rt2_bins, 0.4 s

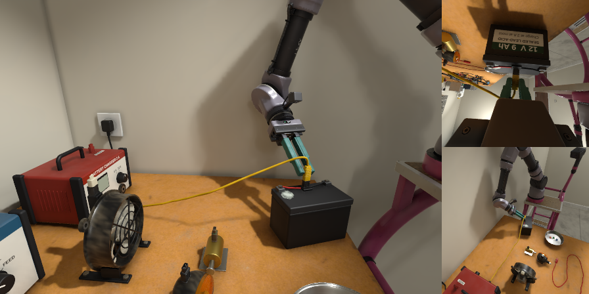R 578 -93 146, -28 76 -58, -94 -34 1, 14. Camera 715 419 364, 10 -94 -31, -99 -10 -1

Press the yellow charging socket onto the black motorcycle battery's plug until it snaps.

0 128 127 129 128 128 128 146
